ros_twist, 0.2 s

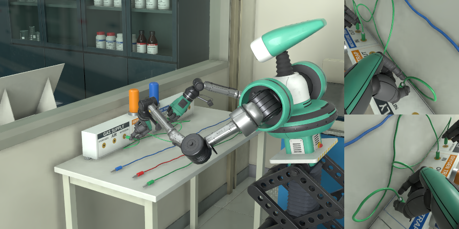R 686 -110 832, 65 -26 -72, 0 94 -34, 6, tips 15 32 124, 16 62 126, 7 43 73, -10 41 64, -22 39 58. L 685 213 832, 64 26 -72, -1 94 33, 5, tips 15 -32 125, 15 -62 126, 7 -43 73, -10 -40 65, -22 -40 58. Base. Camera -616 1866 1574, 53 -80 -29, -83 -55 0

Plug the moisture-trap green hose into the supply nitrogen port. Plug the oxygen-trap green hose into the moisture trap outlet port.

right_twist: {linear: {x: 0.000, y: 0.002, z: 0.001}, angular: {x: 0.00, y: 0.00, z: 0.00}}
right_gripper: {position: 0.004}
right_thumb: {thumb_x: -0.003, thumb_y: 0.008, thumb_z: 0.000}
right_index: {index_x: 0.004, index_y: -0.018, index_z: -0.001}
right_middle: {middle_x: 0.000, middle_y: -0.001, middle_z: 0.005}
right_ring: {ring_x: 0.000, ring_y: -0.002, ring_z: 0.006}
right_little: {little_x: -0.001, little_y: 0.000, little_z: 0.007}
left_twist: {linear: {x: 0.000, y: 0.000, z: 0.000}, angular: {x: 0.00, y: 0.00, z: 0.00}}
left_gripper: {position: 0.004}
left_thumb: {thumb_x: 0.000, thumb_y: -0.011, thumb_z: 0.000}
left_index: {index_x: 0.003, index_y: 0.015, index_z: 0.000}
left_middle: {middle_x: 0.000, middle_y: -0.003, middle_z: 0.010}
left_ring: {ring_x: 0.000, ring_y: 0.000, ring_z: 0.000}
left_little: {little_x: 0.004, little_y: 0.003, little_z: 0.007}
cmd_vel: {linear: {x: 0.000, y: 0.000}, angular: {z: 0.00}}
